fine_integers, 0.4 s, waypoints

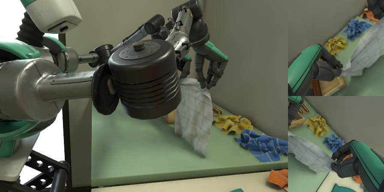R 594 -62 236, -2 0 -100, 97 25 -2, 0, tips 17 42 123, 25 57 125, 6 54 124, -10 43 56, -22 42 51. L 581 118 214, -1 0 -100, -100 10 1, 0, tips 14 -39 125, 25 -48 125, 5 -49 125, -10 -43 56, -22 -41 51. Base. Camera 261 -688 377, 22 94 -26, 98 -21 4
59434,-6173,23608,-19209,-24699,239,0,1686,4228,12255,2468,5727,12508,574,5436,12364,-1046,4269,5626,-2236,4178,5110,58112,11781,21420,21027,-23217,-95,0,1442,-3862,12457,2488,-4794,12498,512,-4907,12495,-977,-4299,5590,-2170,-4143,5102,0,0,0

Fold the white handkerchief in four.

56033,-6444,22178,-19040,-24487,748,0,1723,5245,11820,2258,4868,12196,616,4991,12223,-1014,4221,5680,-2174,4190,5164,54731,11523,19923,20879,-23044,-524,0,1722,-5720,11776,2112,-3824,12138,505,-4154,12090,-1022,-4250,5597,-2090,-4059,5180,-5,12,2
